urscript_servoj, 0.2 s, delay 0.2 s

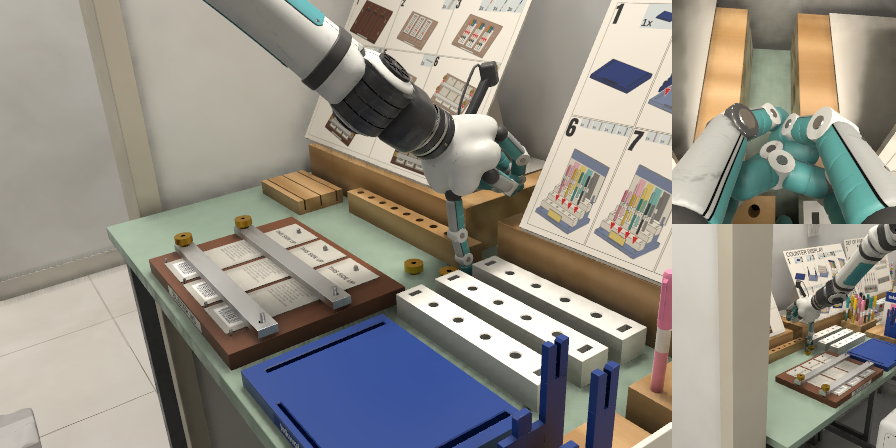R joints 26 40 94 102 18 21, 773 -267 94, 79 -5 -62, -50 -64 -59, 82, tips 0 -7 146, -5 2 134, -12 -18 90, -69 95 129, 14 7 116. Torso joints 571. Base. Camera 205 -822 392, 45 81 -39, 85 -52 -9
servoj([0.4591, 0.6962, 1.6456, 1.7857, 0.3171, 0.3598])
rq_move(123)
set_thumb([0.000, -0.007, 0.146])
set_index([-0.005, 0.002, 0.134])
set_middle([-0.012, -0.018, 0.090])
set_ring([-0.069, 0.095, 0.129])
set_little([0.014, 0.007, 0.116])
set_torso([0.571])
set_base([0.000, 0.000, 0.0000])

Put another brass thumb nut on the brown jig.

servoj([0.4528, 0.6783, 1.6792, 1.8469, 0.3226, 0.3062])
rq_move(129)
set_thumb([0.000, -0.003, 0.143])
set_index([-0.008, 0.002, 0.132])
set_middle([-0.012, -0.017, 0.093])
set_ring([-0.068, 0.095, 0.130])
set_little([0.016, 0.005, 0.113])
